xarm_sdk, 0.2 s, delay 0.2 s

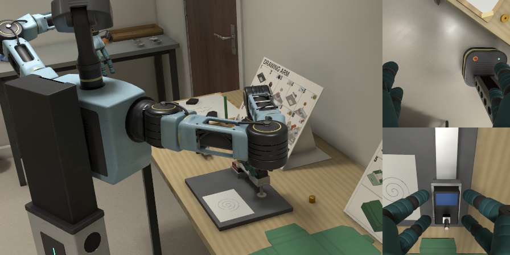R 361 -321 108, 2 1 -100, 87 -48 1, 39, tips 19 -28 131, 19 28 131, -19 28 131, -19 -28 131. L 406 427 290, 0 0 -100, 0 -100 0, 112, tips 19 66 131, 19 -66 131, -19 -66 131, -19 66 131. Base. Camera -742 -1055 830, 68 61 -40, 64 -76 -8
right.set_servo_cartesian([360.7, -321.0, 107.6, 179.4, -0.8, 61.0])
right.set_gripper_position(300)
right.move_thumb(18.8, -27.8, 130.5)
right.move_index(18.6, 27.8, 130.9)
right.move_middle(-18.6, 27.9, 130.7)
right.move_ring(-18.6, -27.8, 130.8)
left.set_servo_cartesian([406.0, 426.8, 289.7, 179.9, 0.1, 0.1])
left.set_gripper_position(850)
left.move_thumb(18.6, 66.1, 131.0)
left.move_index(18.6, -66.1, 131.0)
left.move_middle(-18.6, -66.1, 131.0)
left.move_ring(-18.6, 66.2, 131.0)
base.move(0.0, 0.0, 0.0)

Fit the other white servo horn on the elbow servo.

right.set_servo_cartesian([342.0, -357.9, 152.5, 179.6, -0.5, 46.1])
right.set_gripper_position(306)
right.move_thumb(18.8, -27.3, 130.5)
right.move_index(18.6, 28.1, 130.9)
right.move_middle(-18.6, 27.5, 130.7)
right.move_ring(-18.6, -28.1, 130.8)
left.set_servo_cartesian([406.0, 427.2, 289.6, 179.9, 0.0, 0.1])
